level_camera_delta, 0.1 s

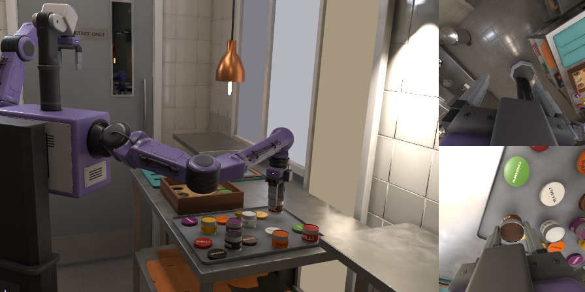R 214 486 1324, 1 100 0, -54 0 -84, 49. L -654 89 1825, 0 100 0, 93 0 -36, 94. Base. Camera 561, 1 22 97, 100 -4 0

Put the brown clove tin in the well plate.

R442479529500500501491 L500500500 B500500500
